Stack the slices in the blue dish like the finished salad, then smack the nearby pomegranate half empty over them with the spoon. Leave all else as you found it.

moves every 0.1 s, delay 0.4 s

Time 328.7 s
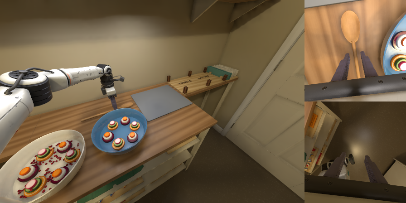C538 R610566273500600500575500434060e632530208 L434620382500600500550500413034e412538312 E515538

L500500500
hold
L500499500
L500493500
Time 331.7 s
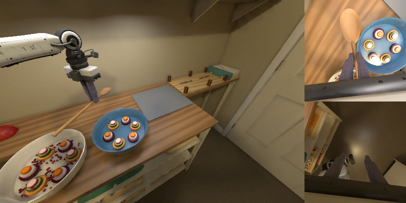C538 R610565273500600500575500434060e632530208 L426580353499600500597501474011e384519291 E515538

R498500503500499500500 L513500506500502500500 B500500517
R498500503500499500500 L514500506500503500500 B500500518
R499500503 L516499507500503500500 B500500519
R499500502 L518500507500504500500 B500500520
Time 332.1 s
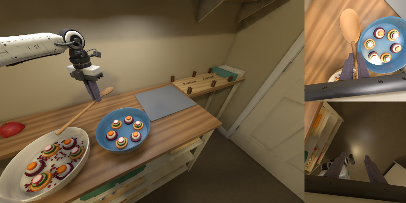C538 R609565275500600500576500436060e632529210 L429580354500600500596500472011e386519292 E515538

R499501502500499500500 L519500507501504500500 B500500522
R499500502 L520500507501504500500 B500500522
R499500502 L521500508500504500500 B500500523
R499500501 L523500508500504500500 B500500523
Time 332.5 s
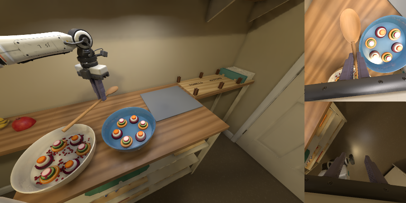C538 R609565276500600500577500436060e632529212 L435580357500600500595500468011e391517296 E515538

L524499507500504500500 B500500523
L524500507500505500500 B500500523
L523500507500505500500 B500500523
R500500501 L523500506500504499500 B500500523
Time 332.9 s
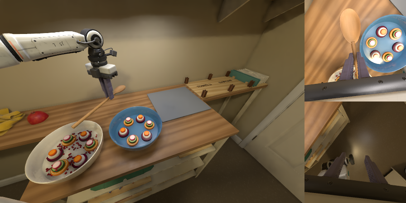C538 R608565277500600500578500437060e632528212 L444580360500600500592500462011e398516301 E515538

R500500500 L524500505500504499500 B500500522
L524500505501504500500 B500500521
R501500498 L524499505501505500500 B500500520
L523499505500505500500e521497506 B500500519
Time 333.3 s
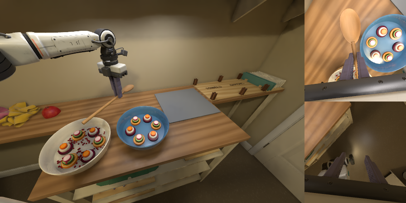C538 R608566277500600500578500437060e632528213 L454580364500600500589500455011e407516306 E515538

R501500498 L521500504500504500500 B500500518
R501500498500501500500 L520500503500503500500 B500500516
R502500498 L519500502500503500500 B500500515
R502500497 L517500502500503500500 B500500513
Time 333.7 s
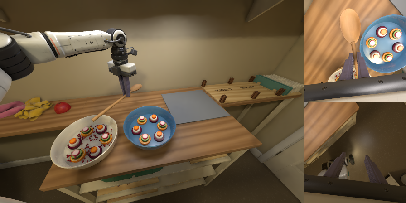C538 R608566277500600500578500437060e632528212 L465580366500600501586500449011e415516309 E515538

R502500497500501500500 L516500502500503500500 B500500511
R502500496 L514500501500503500500 B500500509
R502500496500501500500 L512499501501502500500 B500500507
R502500496 L510499501501502500500 B500500505
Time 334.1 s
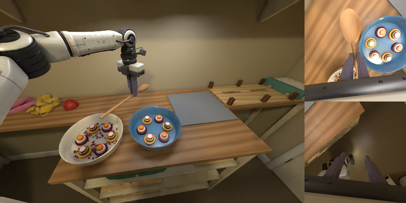C538 R609566276500600500577500436060e632529211 L474581367500600500583500445011e424516311 E515538

R502500496500501500500 L508500501
R502500496 L506500500499501500500
R502500497 L505500500
R501500498 L503500500500501500500
